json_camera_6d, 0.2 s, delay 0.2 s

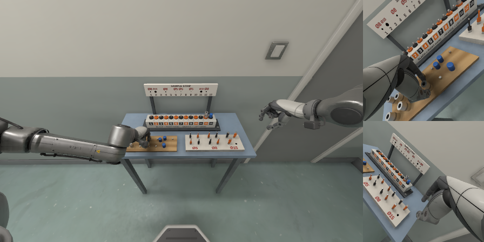R 358 6 521, -7 57 82, -34 -78 52, 17, tips 15 28 134, 17 73 135, 7 47 80, -11 44 72. L -193 123 683, 1 70 71, -17 70 -69, 12, tips 15 -30 134, 17 -70 135, 7 -47 80, -11 -44 71. Base. Head 0 43. Camera 595, 0 -72 -69
{"right": {"position": [0.358, 0.006, 0.521], "rotation": [-0.939, 0.236, -0.250, -0.336, -0.783, 0.523], "gripper": 0.017, "thumb": [0.015, 0.028, 0.134], "index": [0.017, 0.073, 0.135], "middle": [0.007, 0.047, 0.080], "ring": [-0.011, 0.044, 0.072]}, "left": {"position": [-0.193, 0.123, 0.683], "rotation": [0.985, 0.117, -0.125, -0.171, 0.701, -0.692], "gripper": 0.012, "thumb": [0.015, -0.030, 0.134], "index": [0.017, -0.070, 0.135], "middle": [0.007, -0.047, 0.080], "ring": [-0.011, -0.044, 0.071]}, "base": [0.000, 0.000, 0.000], "head": [0.000, 0.758]}

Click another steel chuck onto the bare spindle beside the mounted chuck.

{"right": {"position": [0.357, 0.006, 0.520], "rotation": [-0.939, 0.237, -0.249, -0.337, -0.783, 0.523], "gripper": 0.017, "thumb": [0.015, 0.028, 0.134], "index": [0.016, 0.074, 0.135], "middle": [0.006, 0.047, 0.080], "ring": [-0.011, 0.044, 0.072]}, "left": {"position": [-0.192, 0.124, 0.683], "rotation": [0.985, 0.117, -0.126, -0.172, 0.702, -0.692], "gripper": 0.005, "thumb": [0.016, -0.035, 0.134], "index": [0.018, -0.063, 0.136], "middle": [0.007, -0.047, 0.080], "ring": [-0.011, -0.044, 0.071]}, "base": [0.000, 0.000, -0.001], "head": [-0.001, 0.756]}
